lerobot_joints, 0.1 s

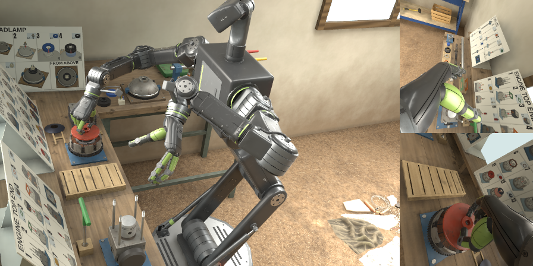R joints 42 53 -48 104 66 -58 -6, 494 -212 106, 3 -1 -100, 71 70 2, 15, tips 18 26 107, 18 66 108, 6 45 63, -10 42 56, -22 42 51. L joints 121 69 -94 121 -118 108 -15, 475 389 430, 79 -3 -61, 19 -94 29, 96, tips 15 12 123, 21 -106 124, 4 -106 125, -13 -107 122, -28 -104 102. Torso joints 439. Base. Camera 808 1262 1186, -40 -72 -57, -91 40 14
{"right_j1.pos": 41.6, "right_j2.pos": 53.4, "right_j3.pos": -47.7, "right_j4.pos": 104.4, "right_j5.pos": 66.4, "right_j6.pos": -58.4, "right_j7.pos": -6.3, "right_grip.pos": 15, "right_thumb_x.pos": 17.7, "right_thumb_y.pos": 25.9, "right_thumb_z.pos": 106.9, "right_index_x.pos": 18.3, "right_index_y.pos": 66.5, "right_index_z.pos": 108.1, "right_middle_x.pos": 6.1, "right_middle_y.pos": 44.9, "right_middle_z.pos": 62.6, "right_ring_x.pos": -10.5, "right_ring_y.pos": 42.4, "right_ring_z.pos": 55.9, "right_little_x.pos": -22.2, "right_little_y.pos": 42.3, "right_little_z.pos": 50.6, "left_j1.pos": 121.1, "left_j2.pos": 69.4, "left_j3.pos": -93.9, "left_j4.pos": 121.4, "left_j5.pos": -118.1, "left_j6.pos": 108.2, "left_j7.pos": -15.0, "left_grip.pos": 100, "left_thumb_x.pos": 15.0, "left_thumb_y.pos": 12.0, "left_thumb_z.pos": 123.1, "left_index_x.pos": 21.1, "left_index_y.pos": -105.7, "left_index_z.pos": 124.2, "left_middle_x.pos": 4.0, "left_middle_y.pos": -106.2, "left_middle_z.pos": 125.3, "left_ring_x.pos": -12.6, "left_ring_y.pos": -106.9, "left_ring_z.pos": 121.5, "left_little_x.pos": -28.2, "left_little_y.pos": -104.4, "left_little_z.pos": 102.2, "t1.pos": 439.2, "forward.pos": 0.0, "left.pos": 0.0, "turn_left.pos": 0.0}

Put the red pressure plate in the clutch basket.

{"right_j1.pos": 41.1, "right_j2.pos": 53.3, "right_j3.pos": -47.8, "right_j4.pos": 104.2, "right_j5.pos": 66.0, "right_j6.pos": -57.9, "right_j7.pos": -6.4, "right_grip.pos": 0, "right_thumb_x.pos": 18.0, "right_thumb_y.pos": 34.5, "right_thumb_z.pos": 103.3, "right_index_x.pos": 19.5, "right_index_y.pos": 56.6, "right_index_z.pos": 103.9, "right_middle_x.pos": 6.2, "right_middle_y.pos": 44.9, "right_middle_z.pos": 62.6, "right_ring_x.pos": -10.2, "right_ring_y.pos": 42.2, "right_ring_z.pos": 56.1, "right_little_x.pos": -21.8, "right_little_y.pos": 42.2, "right_little_z.pos": 50.5, "left_j1.pos": 121.1, "left_j2.pos": 69.4, "left_j3.pos": -93.9, "left_j4.pos": 121.4, "left_j5.pos": -118.1, "left_j6.pos": 108.2, "left_j7.pos": -15.0, "left_grip.pos": 100, "left_thumb_x.pos": 15.0, "left_thumb_y.pos": 12.0, "left_thumb_z.pos": 123.1, "left_index_x.pos": 21.1, "left_index_y.pos": -105.6, "left_index_z.pos": 124.2, "left_middle_x.pos": 4.0, "left_middle_y.pos": -106.2, "left_middle_z.pos": 125.3, "left_ring_x.pos": -12.6, "left_ring_y.pos": -106.9, "left_ring_z.pos": 121.5, "left_little_x.pos": -28.2, "left_little_y.pos": -104.4, "left_little_z.pos": 102.2, "t1.pos": 439.3, "forward.pos": -0.1, "left.pos": 0.2, "turn_left.pos": 0.0}
